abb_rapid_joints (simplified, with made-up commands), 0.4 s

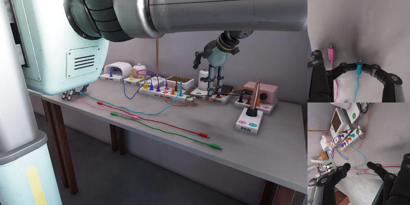R joints 118 89 -114 126 -53 18 -109, 467 -274 993, 32 59 -74, -32 -67 -67, 40, tips 0 -30 145, 23 102 129, 0 28 147, -23 103 129. L joints 101 73 -124 115 -68 -6 -47, 399 401 791, -2 0 -100, 100 5 -2, 9, tips 0 15 128, 23 -92 138, 0 -11 131, -23 -92 138. Torso joints 689. Base. Camera -255 -529 1180, 77 50 -39, 54 -84 -1
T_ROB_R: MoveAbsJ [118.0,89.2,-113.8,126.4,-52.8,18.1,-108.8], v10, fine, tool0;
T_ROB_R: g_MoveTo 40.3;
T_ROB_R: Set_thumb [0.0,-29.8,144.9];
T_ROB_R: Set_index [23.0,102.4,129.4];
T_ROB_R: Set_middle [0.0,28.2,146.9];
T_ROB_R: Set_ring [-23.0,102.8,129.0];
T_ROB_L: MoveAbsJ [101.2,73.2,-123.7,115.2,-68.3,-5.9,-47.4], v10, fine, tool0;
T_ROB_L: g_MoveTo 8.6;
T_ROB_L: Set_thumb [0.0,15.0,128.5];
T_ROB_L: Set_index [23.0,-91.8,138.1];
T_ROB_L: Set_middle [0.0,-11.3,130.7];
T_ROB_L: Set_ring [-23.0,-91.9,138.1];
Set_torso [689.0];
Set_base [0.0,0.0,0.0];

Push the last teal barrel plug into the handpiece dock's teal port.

T_ROB_R: MoveAbsJ [117.2,88.8,-114.1,127.1,-51.1,17.2,-107.3], v30, fine, tool0;
T_ROB_R: g_MoveTo 39.9;
T_ROB_R: Set_thumb [0.0,-29.9,144.9];
T_ROB_R: Set_index [23.0,102.4,129.3];
T_ROB_R: Set_middle [0.0,28.2,146.8];
T_ROB_R: Set_ring [-23.0,102.2,128.9];
T_ROB_L: MoveAbsJ [104.0,73.3,-120.0,119.1,-71.1,-1.4,-46.1], v150, fine, tool0;
T_ROB_L: g_MoveTo 0.0;
T_ROB_L: Set_thumb [0.0,12.4,127.7];
T_ROB_L: Set_index [23.0,-91.8,138.3];
T_ROB_L: Set_middle [0.0,-6.3,128.3];
T_ROB_L: Set_ring [-23.0,-92.1,138.1];
Set_base [0.2,0.0,0.0];
